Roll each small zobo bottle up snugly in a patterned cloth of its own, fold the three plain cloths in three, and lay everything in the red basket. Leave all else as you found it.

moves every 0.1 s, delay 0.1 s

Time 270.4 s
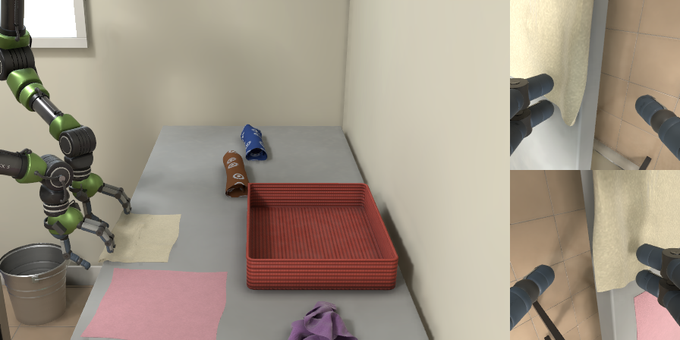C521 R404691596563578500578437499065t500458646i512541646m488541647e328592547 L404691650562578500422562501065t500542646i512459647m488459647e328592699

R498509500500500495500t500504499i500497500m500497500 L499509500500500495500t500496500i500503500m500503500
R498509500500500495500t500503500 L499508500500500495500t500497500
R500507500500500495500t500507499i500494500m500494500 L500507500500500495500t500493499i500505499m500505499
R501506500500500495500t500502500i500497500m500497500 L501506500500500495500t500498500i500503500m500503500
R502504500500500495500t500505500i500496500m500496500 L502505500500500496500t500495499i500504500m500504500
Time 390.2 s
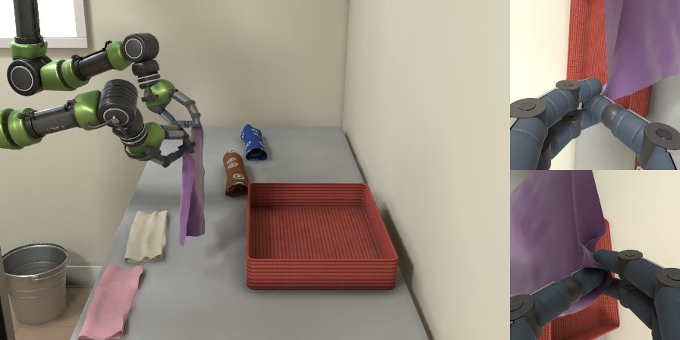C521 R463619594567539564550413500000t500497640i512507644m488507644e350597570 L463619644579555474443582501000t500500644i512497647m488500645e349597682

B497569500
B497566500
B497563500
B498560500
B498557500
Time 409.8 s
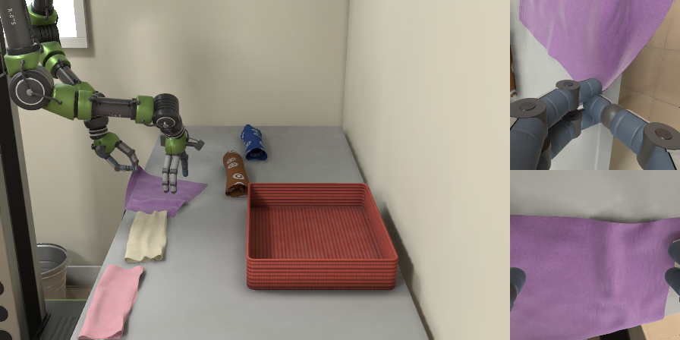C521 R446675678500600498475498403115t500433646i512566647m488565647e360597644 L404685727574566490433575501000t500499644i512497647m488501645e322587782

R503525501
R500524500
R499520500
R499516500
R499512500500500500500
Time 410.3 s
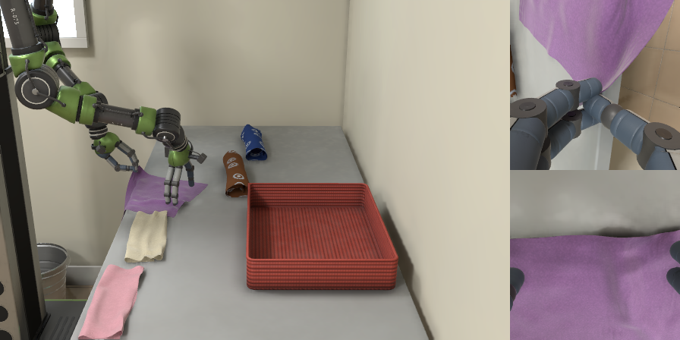C521 R448684679500600501467501406116t500433646i512566647m488566647e364596645 L404685727574566490433575501000t500499644i512497647m488501645e322587782

R499510500
R499508500
R499506499
R499504499
Ri500499500
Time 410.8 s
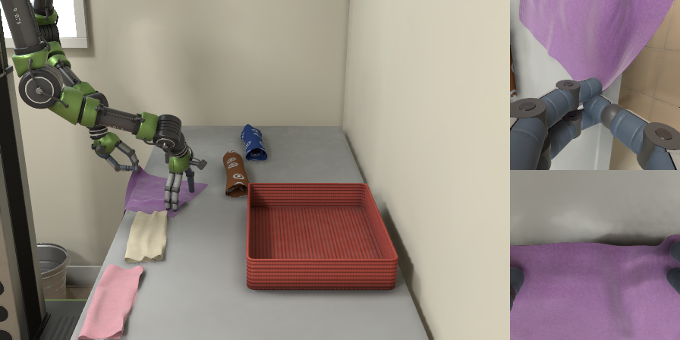C521 R448688679500600501467501406117t500433646i512567647m488566647e366596645 L404685727574566490433575501000t500499644i512497647m488501645e322587782

hold
Rt500504501i500497501m500497501
Rt500508502i500494502m500494502
hold
Rt500506501m500494501
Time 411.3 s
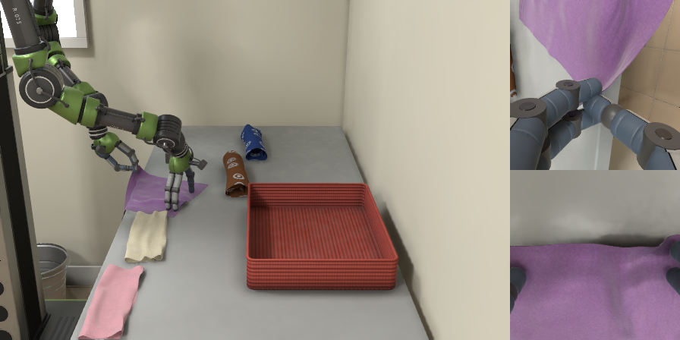C521 R448688679500600500467500406113t500436647i512566647m488565647e366596645 L404685727574566490433575501000t500499644i512497647m488501645e322587782

Ri500496501m500496501
Rt500501500m500497500
Ri500498500m500498500
R499503500t500499500m500499500
R501503501501499500500t500498500i500499500m500501500 L500500500
R503503502500498500500t500495499i500501500m500502500
R505503503500497500500t500494499i500502500m500503500 L501500500
R507503504500496500500t500494499i500503500m500503500
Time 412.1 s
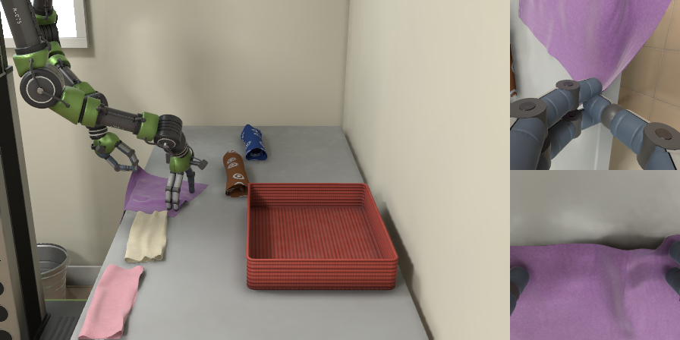C521 R449688679500600500467500405113t500435646i512566647m488566647e366596645 L404685727574566490433575501000t500499644i512497647m488501645e322587781

R508502504501495500500t500495499m500503500 L501501499
R508502505501495500500t500495499i500502500m500502500 L501501499
R509502506500494500500m500501500 L501501499
R510501506500494500500t500497499m500501500 L501501499
R510501507500494500500t500498500i500499501 L501501499
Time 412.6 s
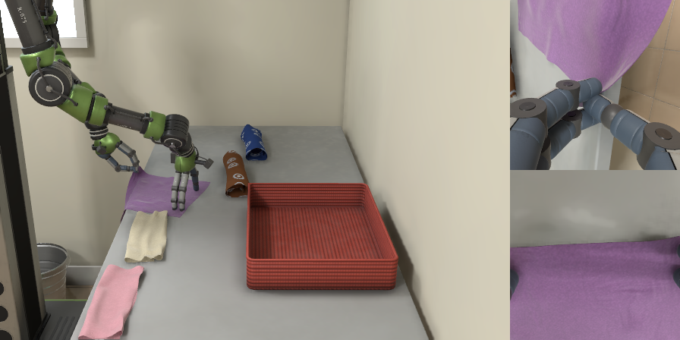C521 R452688681500600500474500404126t500428645i512572646m488571646e371595647 L404685727574566490433575501000t500499644i512497647m488501645e322588781

R511501507501494500500t500498500i500500501m500501501 L501501499
R511501508501493500500 L502500499
R511501508501493500500t500498500i500500501m500500501 L502501499
R511501509501493500500
R511501509501493499500t500498500m500499501 L501501499
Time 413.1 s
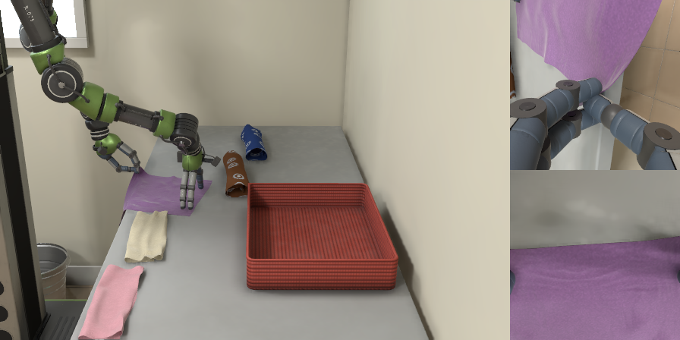C521 R456689684500600500481500402126t500426645i512574646m488574646e379593649 L405685726574566490433575501000t500499644i512497647m488501645e322588780

R511501509501493499500
R510501509501493500500m500499501 L501501499
R510501509501494500500 L501501499
R509501509501494500500t500500501i500498502 L501501499
R509501509501494500500m500497502
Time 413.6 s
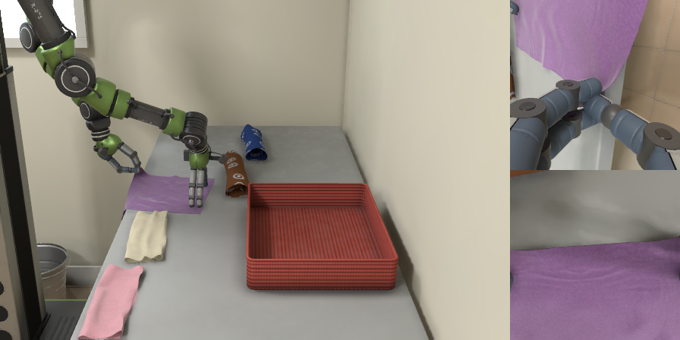C521 R461688688500600500490500400126t500424645i512575646m488576646e386590651 L406686726574566490433575501000t500499644i512497647m488501645e322588779

R508501509501494500500i500497502 L501501499
R507501509501494500500m500496501
R506501508501495500500i500496501
R505502507501496500500t500501500i500496501
R505501506501496500500i500496501 L500500500
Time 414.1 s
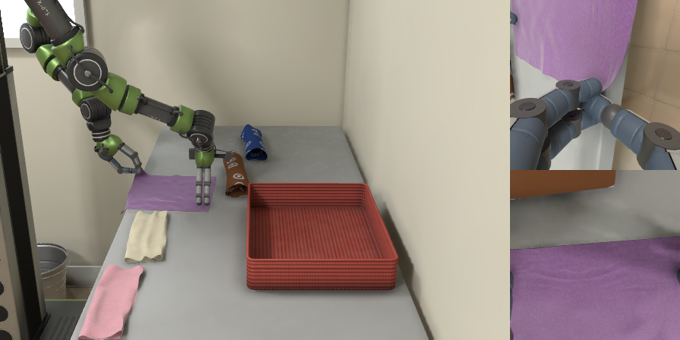C521 R465688691500600500498500400126t500424646i512575647m488574647e393587654 L406686726574566490433575501000t500499644i512497647m488501645e323588779

Ri500496501
R501501502
Ri500496501
hold
hold
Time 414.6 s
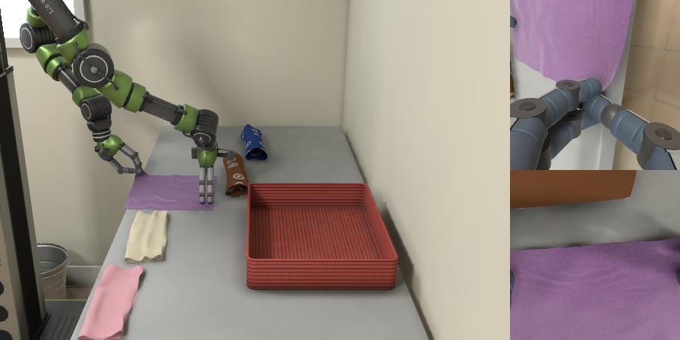C521 R466688693500600500500500400126t500425646i512573647m488574647e397585655 L406686726574566490433575501000t500499644i512497647m488501645e323589779

R498497500t500501500
R498491500t500504499i500496500m500496500
R498483499500499500500t500508502i500494502m500494502
R496476498500497499500t500517504i500488503m500488503
R493475496499493499500t500528505i500479504m500479504
R488479493499489499500t500500498i500500498m500499498
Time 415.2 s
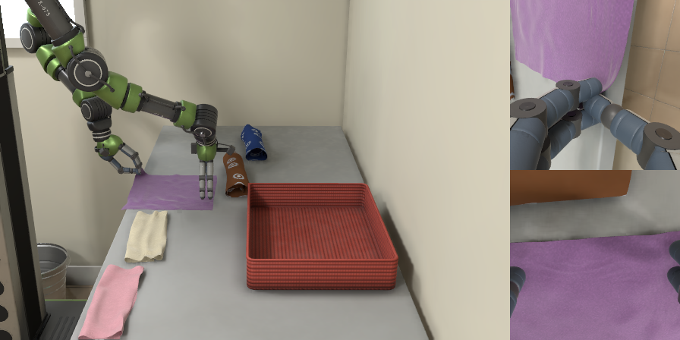C521 R466684693500600501502501400117t500433648i512567648m488567648e393587654 L407686726574566490433575501000t500499644i512497647m488501645e323589779

R485484491498485500500t500492497i500507498m500506498
R483488490498482500500t500497498i500503498m500502498
R482491489498481500500t500496499i500503499m500503499
R482492489498480499500t500506500i500495500m500495500
R481494489497480499500t500496499i500503499m500503499
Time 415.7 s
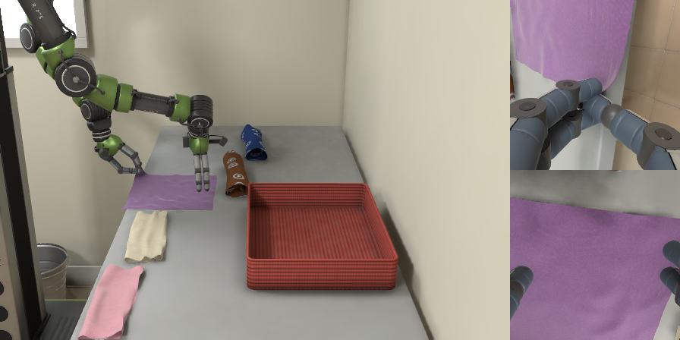C521 R460678689501600498524498403106t500439647i512562648m488562648e386590652 L406686726574566490433575501000t500499644i512497647m488501645e323589779

R481494489497480499500t500506500i500496500m500496500
R479496489497480499500t500498499i500501499m500501499
R480496489498480499500t500502500i500499500m500499500
R479497489497480499500t500512501i500491501m500490501
R479497489497481499500t500501499i500498499m500497499 Lt500477484m500518489
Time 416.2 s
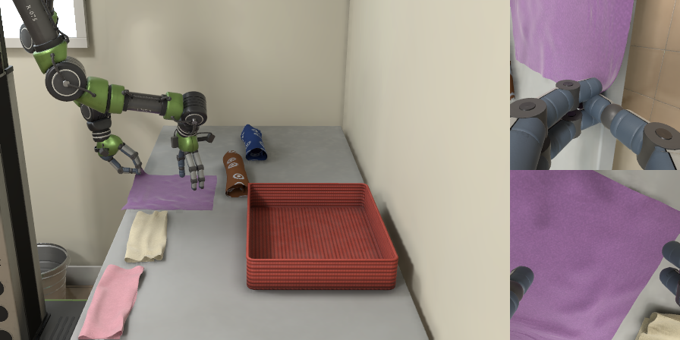C521 R453676685504600496550494413102t500441647i512561648m488560647e380593650 L406686726574566490433575501000t500499644i512497647m488501645e323589779

R478498489497481499500t500499498i500499499 L499501499500499501500t500485490i500516491m500511493
R477498489497480499500t500498499i500502499m500502499 L498501498t500497497i500506496m500502498
R476498489497480499500t500512500i500492501m500492501 L498502498501499502500t500513502i500492499m500488501
R475499488497480499500t500503500i500496500m500496500 L498502498t500508502i500496499m500494501
R475500489498480498500t500500499i500497499 L498502498501499502500t500518503i500488500m500487501
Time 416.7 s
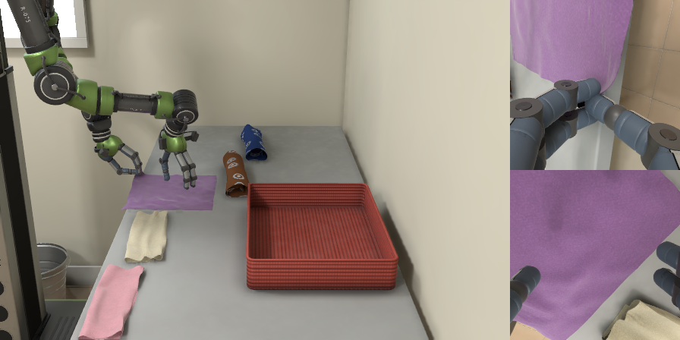C521 R444675680507599493571490430087t500449646i512554648m488553647e373595648 L406687726573567491432574501000t500503643i512494646m488496645e323589779

R474501489498480498500t500502499i500499499m500498499 L498501497t500509502i500494500m500495501
R474501489498480498500t500511499i500494500m500494500 L498501497501499501500t500510500i500490500m500490500
R474501489498480498500t500501500i500499500m500500499 L497501497501499501500t500503500i500496500m500495500
R474502489498480498500i500498500m500499500 L497502498501499502500t500505499i500494500m500492500
R473503489498481497500t500497500i500498500m500499500 L497502498t500503500
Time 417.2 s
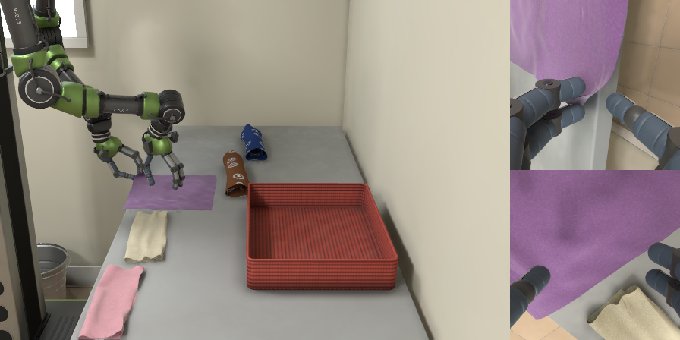C521 R434675676512599493587486453079t500453646i512550647m488549647e364596646 L405688725572569493431572501017t500518646i512484646m488484646e325589778

R473503489499481497500 L498502498501500502500t500506500i500494500m500494500
R472503489499481496500t500503500i500497500m500496500 L498502498501499502500t500504500
R471504489499480496500t500503500m500497500 L498502498t500505500i500495500m500495500
R470505490499480495500t500511500i500492500m500492500 L498502498501499502500t500504500i500496500m500496500
R469506491499481494500t500504500i500495500m500496500 L497502498t500505500i500495500m500495500
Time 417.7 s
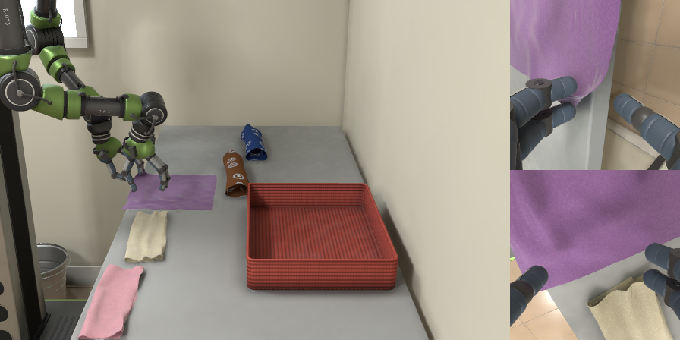C521 R424677671519598496596481478076t500454646i512547647m488546647e353597642 L405689724570571494429570501031t500525645i512477646m488477646e326590778

R467508492499482492500t500503500i500496500m500496500 L498502498501499502500t500504500i500496500m500496500
R466511494499486489500t500504500i500496500m500496500 L498502498t500505500i500495500m500495500
R466514496499489485500t500499500i500498500m500499500 L498502498501499501500i500496500m500496500
R471517498499493483500t500499500 L498502498501499501500t500504500i500495500m500495500
R476518499499496481500 L498501498501499502500t500504500i500496500m500496500
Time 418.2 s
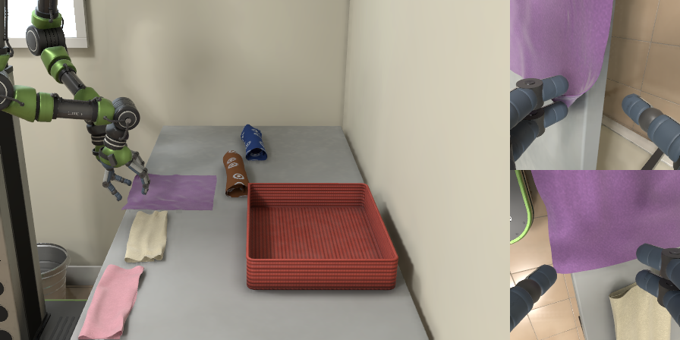C521 R411681669533594500594467499064t500459646i512541647m488541647e337595635 L404690724569572496428569501044t500531645i512470646m488470646e328590778

R482518500500499481500 L498501498t500505500i500495500m500495500
R485517500500500482500 L498502498501499502500
R489515500500501485500 L498502498t500505500i500495500m500495500
R491513500501501487500 L498502498501499502500i500496500m500496500
R494510500501501490500 L498502498t500505500i500495500m500495500
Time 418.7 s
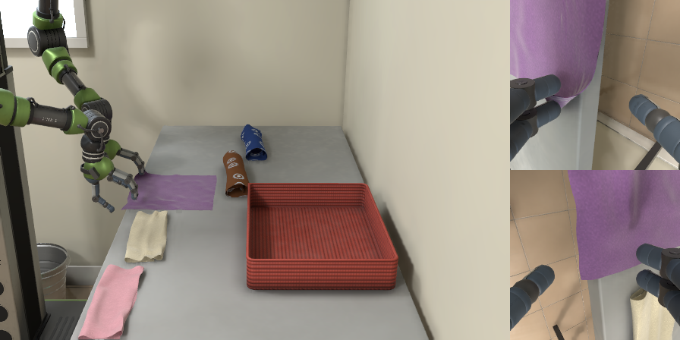C521 R405688669555584499584445500065t500458646i512541647m488541647e328592625 L403691723567574498426567501056t500537645i512464646m488464646e329591777

R495508500501501492500 L498502498501499502500
Lt500502500
L499501499501500501500
hold
L500500500
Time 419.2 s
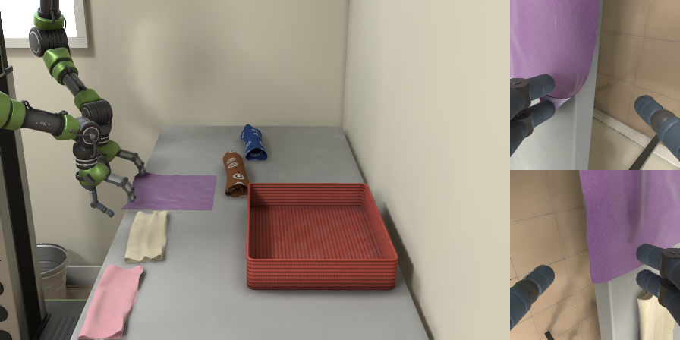C521 R404690669562579499579438499065t500458646i512541647m488541647e328591621 L403691722566575499425566501063t500541645i512460646m488460646e331591776

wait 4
L501500500
hold
hold
hold
L499497500
L499494499
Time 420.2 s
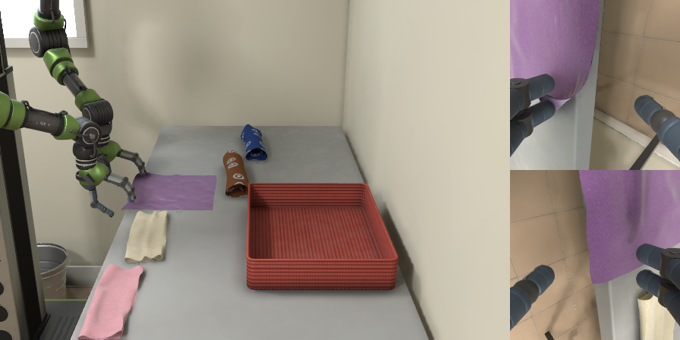C521 R404690669562579499579438499065t500458646i512541647m488541647e328591621 L403691722566576499425566501063t500541645i512460646m488460646e331592776

L499491498
L499490497
L499490497
L499491497
L499493498
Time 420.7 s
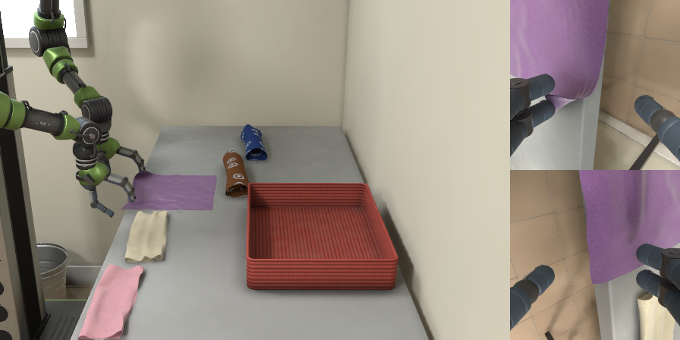C521 R404690669562579499579438499065t500458646i512541647m488541647e328591621 L403688721566576499424566501063t500541645i512460646m488460646e330591777

hold
hold
hold
hold
R498502501500500499500 L500503501
R496505501500500498500m500499500 L499507503
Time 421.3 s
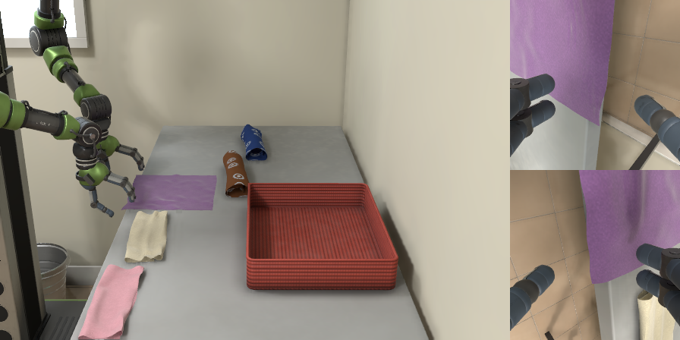C521 R404690669562579499579438499065t500458646i512541647m488541647e328591621 L403687721566576499424566501063t500541645i512460646m488460646e330591778

R494508502500500497500 L499511504
R494510502500500496500t500501500 L498514505500500499500
R495510502500500495500t500504500i500497500m500497500 L499516505
R497509502500500495500t500503500 L499516505500500498500
R498508501500500495500t500507499i500494499m500494499 L500514503500500497500t500495500i500504500m500504500
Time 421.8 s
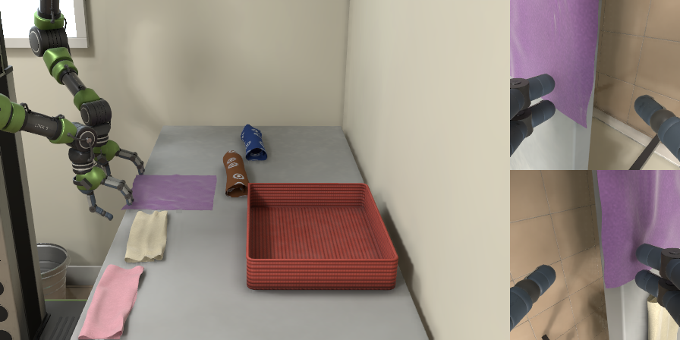C521 R402693670565576499576435499062t500460646i512540647m488539647e330591619 L402692723566575499425566501063t500541645i512460646m488460646e330591777

R500506501500500495500t500502500i500497500m500497500 L501512502500500496500t500497500i500503500m500503500
R502505501500500495500t500506500i500496500m500496500 L502508501500500496500t500494500i500505500m500505500
R503503501500500496500t500502500 L502505500500500496500t500487498i500511499m500511499
R503502500500500496500t500504500i500496500m500496500 L502502500500500496500t500497500i500502500m500502500
R503501499500500497500m500497500 L502501500500500496500t500491498i500509499m500509499
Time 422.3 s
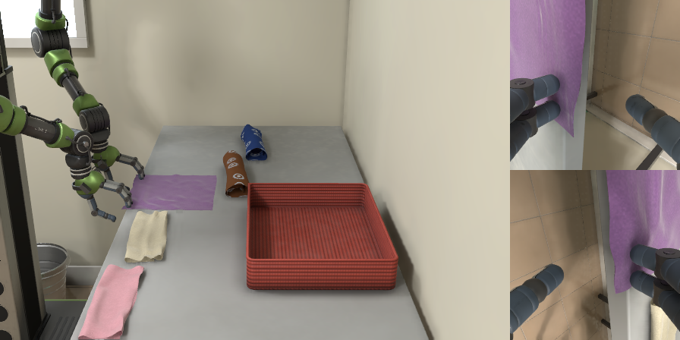C521 R403695670570571499571430499052t500466645i512536647m488536646e332591618 L403695723570571499429570501049t500531645i512465646m488465646e332592776

R503500499500500497500t500505500m500496500 L502500501500500497500t500486497i500515498m500515498
R503499499500500498500t500512497i500490498m500490498 L502500501500500497500t500485496
R503499500500500498500t500502500i500495500m500495500 L501500501500500498500t500483495i500520496m500519496
R502499500500500498500t500501500i500495500m500496500 L501501501500500498500t500492498i500515497m500514497
R501499499500500498500i500496501m500496501 L500501502t500512505i500502501m500501501
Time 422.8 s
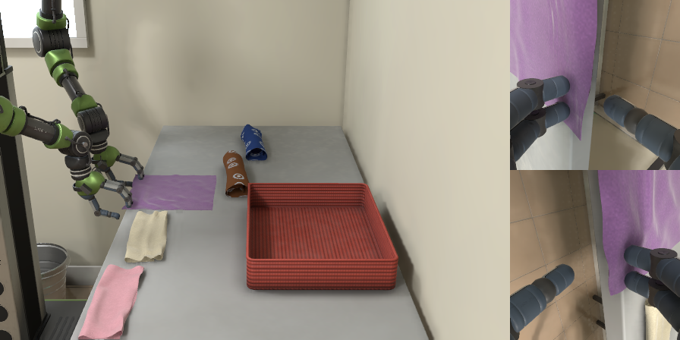C521 R404695670573568499568427499039t500475644i512531646m488531646e333591617 L404694723574567499433574501026t500516641i512472646m488473646e333592777

R501498499t500503501i500495501 L499501502t500510505i500499501m500498501
R501498499i500495500m500495500 L499500502t500510504i500502501m500502501
R501497500t500504501i500494500m500495500 L501499501t500501501
R501497500t500503500i500494499m500495500 L501498501i500505500
R501497500t500505500i500494500m500495500 L501498501t500497500i500505500m500505500
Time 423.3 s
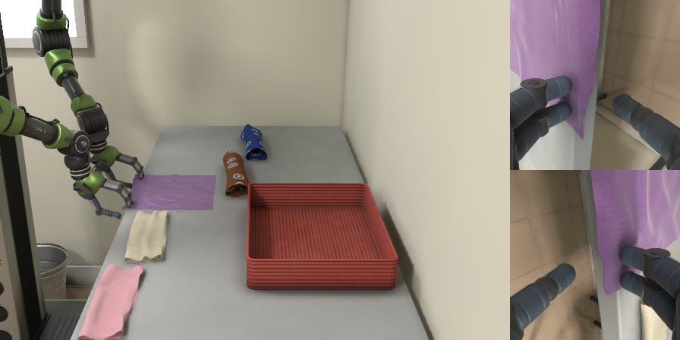C521 R405694670574567499567426499033t500476646i512527647m488527647e332591617 L404694723575567499433575501031t500523645i512474647m488475647e333592778

R501497500i500494500m500495500 L501497501t500497500i500505500m500505500
R501497500t500505500i500494500m500494500 L501497500t500495500i500505500m500505500
R502497500i500493500m500494500 L502497500i500506500m500505500
R502497500t500505500i500493500m500494500 L502497500t500495500i500506500m500505500
R502496500i500493500m500494500 L502496500i500506500m500506500
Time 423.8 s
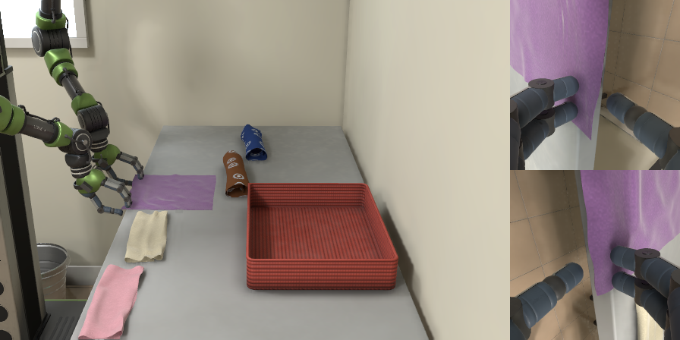C521 R405693670574567499567426499021t500482646i512520647m488520647e332591616 L405693723574567499433574501021t500518645i512479647m488480647e332591778

R502496500t500505500i500492499m500494500 L502496500t500495500i500506500m500506500
R503496500m500494500 L503495500i500506499m500506499
R503496500t500506498i500493498m500494498 L503495500t500495500i500507499m500506499
R503495500t500516492i500486494m500487494 L503495500t500495500i500506499m500506499
R502495500t500525486i500479490m500480490 L502495500t500495500i500505500m500505500
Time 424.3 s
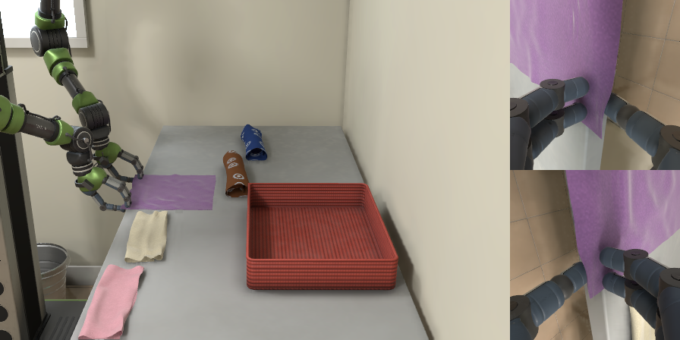C521 R406691670574567499567426499005t500490645i512511646m488512646e331591617 L406691723574567499433574501006t500511645i512488646m488488646e331591778

R502496500t500522486i500481490m500482491 L502496500t500495500i500504500m500504500
R501497499t500518489i500484492 L501497500t500495500i500504500m500504500
Lt500495500i500505500m500504500
L500498500t500497500i500505500m500504500
R500499500 Lt500500499i500506500m500505500
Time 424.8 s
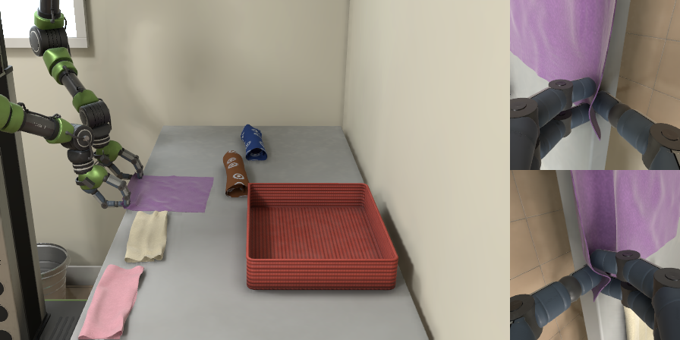C521 R407690670574567499567426499000t500496641i512505644m488508644e330591617 L407690723574567499433574501000t500506646i512492647m488492647e330591778

Li500507499m500506500
Lm500507499
Lt500491497i500506497m500505498
Lt500489496i500507497m500505497
Lt500488495i500507496m500506496
Lt500491496i500507497m500505497
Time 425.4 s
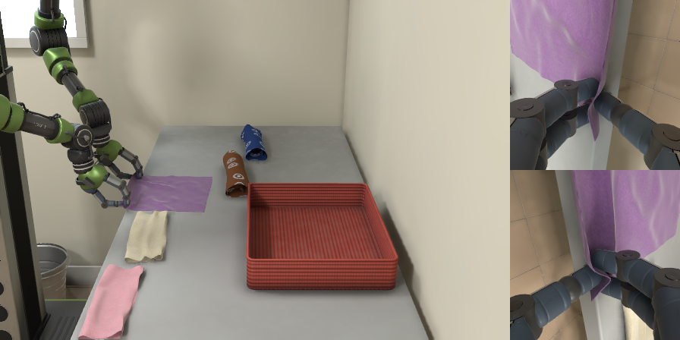C521 R407689670574567499567426499000t500496641i512505644m488508644e330591617 L407689723574567499433574501000t500507646i512495648m488495647e330591778

Lt500490496i500508496m500506497
Lt500490496m500507497
R499499500 L500499500t500489495i500509496
R499496500 L499496500t500488494i500510495m500508496
R499492500 L499492500m500509496
R499487500500500501500 L498487500500500501500t500487494i500511495m500510496
R499483500500500502500 L497484500t500487494i500512495
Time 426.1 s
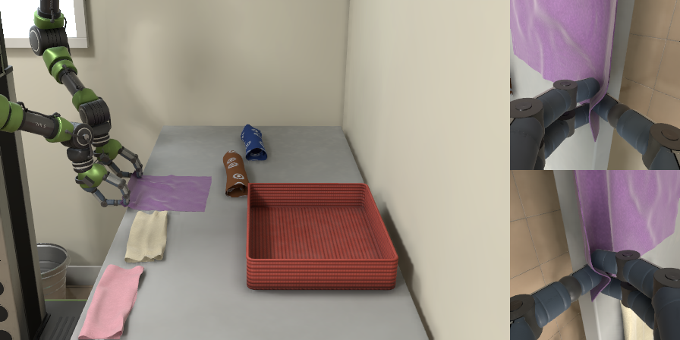C521 R407688670574567499567426499000t500496641i512505644m488508644e330590616 L407688723574567499433574501000t500505645i512495647m488495647e330591778

R499481500 L497481500500500502500t500486493i500512494m500511495
R499480500500500502500 L498480500500500502500t500485492i500513494m500512494
R499480500 L498480500500500502500
R499480500500500502500 L498481500500500502500t500484492i500514494m500513494
R498480500500500502500 L498481500500500502500t500483491i500515493
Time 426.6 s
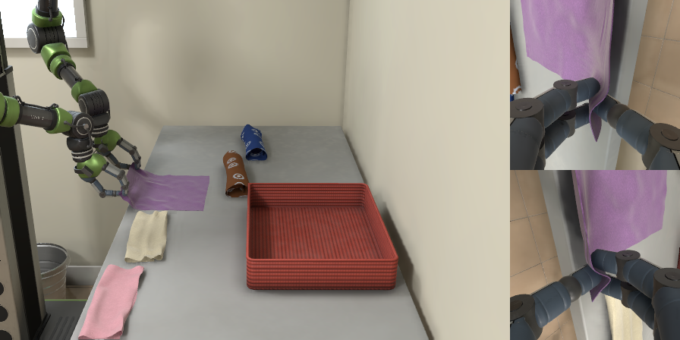C521 R406681670572569499569428499000t500496641i512505644m488508644e327589614 L406680723572569499431572501000t500505645i512495647m488495647e327589781

R498481500500500503500 L499480500500500502500m500514493
R498481500 L499480500501500503500t500482490i500515492
R499480500500500503500 L499480500501500503500t500481490i500516492m500515493
R499480500500500503500 L499480500500500503500t500481489i500517491m500516492
R500480500500500503500 L499480500500500503500t500480489
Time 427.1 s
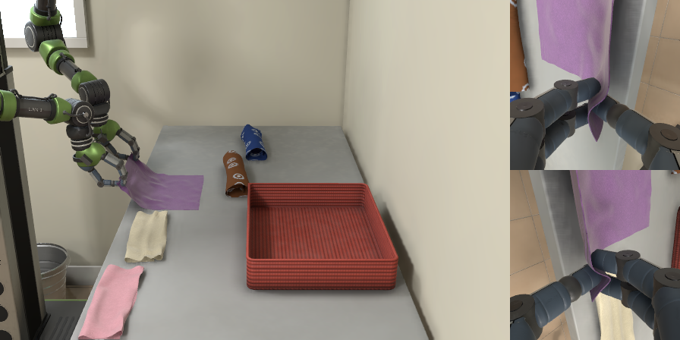C521 R406673670570572500572430499000t500496641i512505644m488508644e324588613 L405673723570572499428570501000t500504645i512496647m488495647e325588782

R500480500500500503500 L500480500500500503500t500479488i500518491m500517491
R500480500500500503500 L500480500500500503500
R500480500500500504500 L500481500500500504500t500478487i500519490m500518491
R500482500500500504500 L500483500500500504500t500478486m500518490
R500486500 L500486500t500477486i500520489m500519490
